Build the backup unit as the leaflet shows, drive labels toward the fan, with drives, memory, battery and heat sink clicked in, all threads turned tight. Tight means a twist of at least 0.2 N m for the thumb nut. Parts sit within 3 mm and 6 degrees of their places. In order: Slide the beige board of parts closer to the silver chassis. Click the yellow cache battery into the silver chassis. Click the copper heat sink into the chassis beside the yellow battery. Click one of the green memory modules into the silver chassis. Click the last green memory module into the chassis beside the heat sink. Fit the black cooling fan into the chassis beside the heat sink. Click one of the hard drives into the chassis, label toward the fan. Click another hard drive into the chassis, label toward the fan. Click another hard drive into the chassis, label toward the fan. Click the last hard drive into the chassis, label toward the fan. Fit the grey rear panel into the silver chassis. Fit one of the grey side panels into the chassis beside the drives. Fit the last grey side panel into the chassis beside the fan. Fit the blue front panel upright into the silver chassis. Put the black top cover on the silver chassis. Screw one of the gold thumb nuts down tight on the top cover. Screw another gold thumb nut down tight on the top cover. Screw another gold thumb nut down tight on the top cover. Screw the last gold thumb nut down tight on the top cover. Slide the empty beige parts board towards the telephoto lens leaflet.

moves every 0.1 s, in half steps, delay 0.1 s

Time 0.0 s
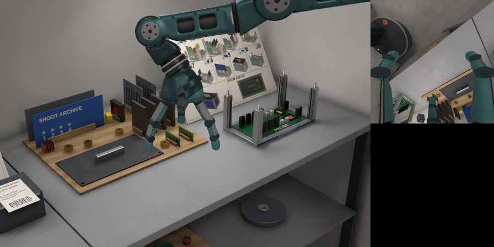C528 R501648518500600500412500547148t500416653i573542653m427542653e549571527

hold
R497500501501492503500t500506500i495497500m505497500
R493500500500480507500t500512500i490494500m510494500
R488502499502462511500t500511500i490494500m510494500
R486504500503442514500t500509500i491495500m509495500
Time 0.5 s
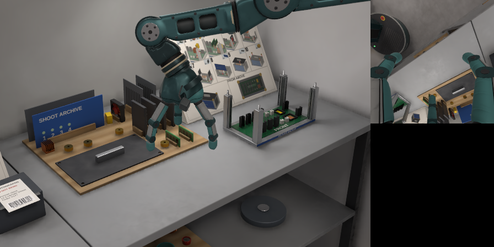C528 R500648518497600500408497539134t500425653i565538653m435538653e549570527

R487504498504426512500t500506500i491495500m509495500
R493502500505414506500t500505500i491495500m509495500
R503502502508412498500t500505500i491495500m509495500
R512500504508414491500t500507500i491495500m509495500
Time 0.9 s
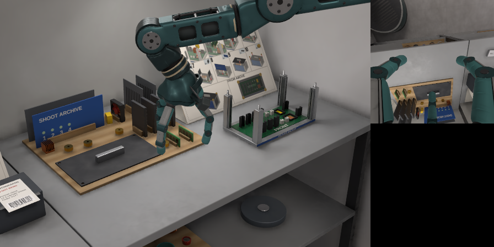C528 R498649518490600499402490486113t500433653i555532653m445532653e549570523

R515498503506424487500t500508500i491495500m509495500
R514496500505436486500t500508500i490494500m510494500
R507500500504440491500t500508500i490494500m510494500
R496502499503440495500t500508500i490494500m510494500
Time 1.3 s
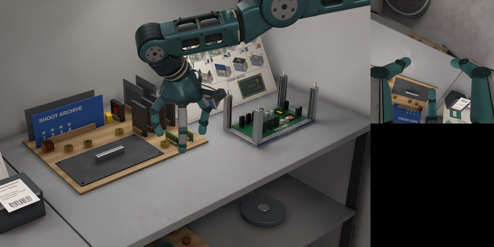C528 R501649518499600499421499439090t500442653i544525653m456525653e550572518

R493502500501458498500t500508500i490494500m510494500
Rt500508500i489494500m511494500
R498500499t500511500i489494500m511494500
Rt500512500i489493500m511493500
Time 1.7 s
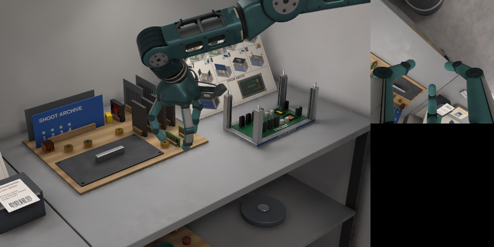C528 R500649518500600500438500422064t500452653i532518653m468518653e549568515

Rt500513500i489493500m511493500
Rt500513499i490494499m510494499
R499502497498498499500t500513499i494497499m506497499
R496504495496494499500t500513500i496498500m504498500
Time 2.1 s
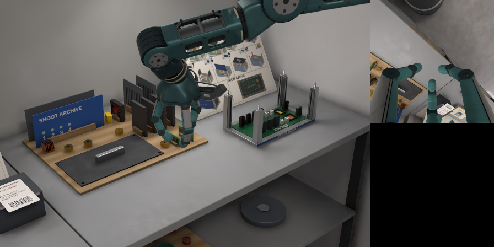C528 R500649518500600500438500422034t500468653i519511653m481511653e549568515

R492508490492488502500t500502500i497498499m503498499
R487510484486480503500t500509496i485491493m515491493
R484512477482472502500t500504500i499500500m501500500
R481514475479464502500t500508497i493496496m507496496e508552506
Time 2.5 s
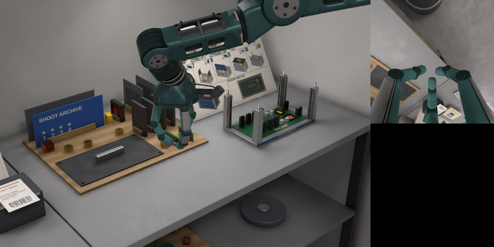C528 R498651515500600493446494416014t500479651i511506650m489506650e550570515

R480516472476456503500t500497502i507504503m493504503e514562507
R485516473475450505500t500499500i503502501m497502501
R487514474475444507500t500499502i506504503m494504503
R490512479479438510500t500501501
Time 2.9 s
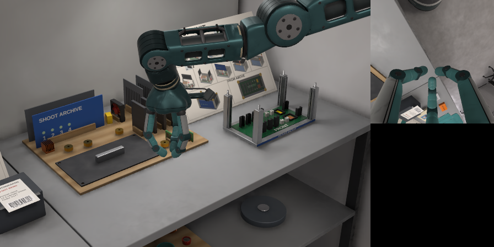C528 R495654509503597477476478405019t500480651i514508651m486508651e552581516

R494510484482432509500
R500508493486428513500
R504506501493426514500
R509504508496426517500
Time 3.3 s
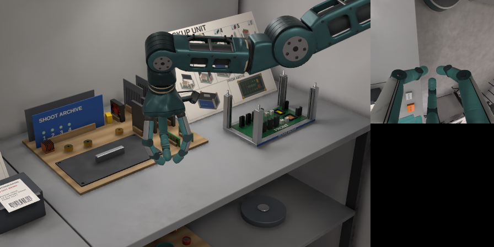C528 R494656506511594469531467411022t500481652i517510652m483510652e559597518

R511500515502426518500
R514498522508430517500
R512496525512434518500
R510494528514440519500
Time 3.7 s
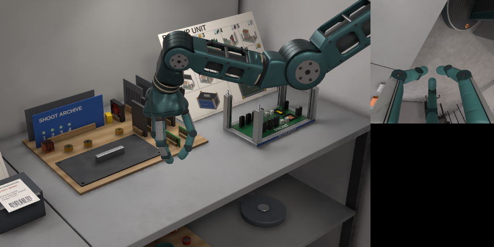C528 R496656510513597477569475432022t500481652i517510652m483510652e565606520

R510492528516446519500
R510490528517454517500
R507490525517462514500
R505490521515470513500
